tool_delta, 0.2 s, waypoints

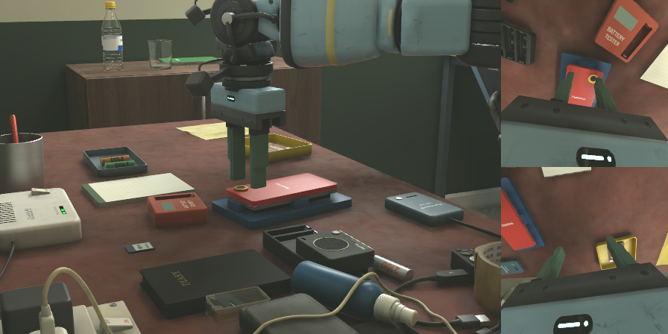R -9 168 1088, 0 100 1, -55 -1 83, 79. L -5 241 864, 1 100 0, -56 1 83, 40. Camera 300, 0 26 97, 100 0 0

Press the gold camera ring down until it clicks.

R500500500 L497492470500500500503
